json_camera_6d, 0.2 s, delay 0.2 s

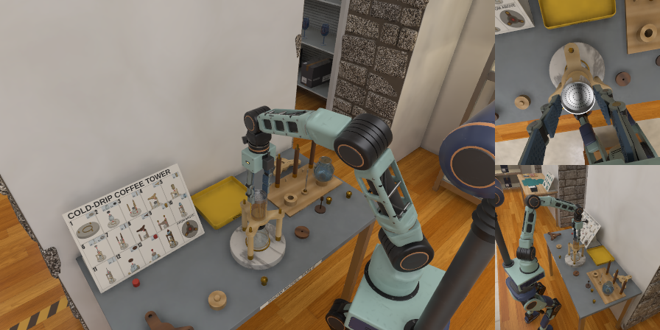R 37 92 1181, 1 79 61, 72 -43 54, 57. Base. Camera 1846, -1 -78 -62
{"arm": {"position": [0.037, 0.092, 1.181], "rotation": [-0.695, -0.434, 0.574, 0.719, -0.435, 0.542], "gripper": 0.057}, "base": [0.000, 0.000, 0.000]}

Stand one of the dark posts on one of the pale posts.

{"arm": {"position": [0.037, 0.093, 1.182], "rotation": [-0.695, -0.441, 0.568, 0.719, -0.435, 0.542], "gripper": 0.070}, "base": [0.000, 0.000, 0.000]}
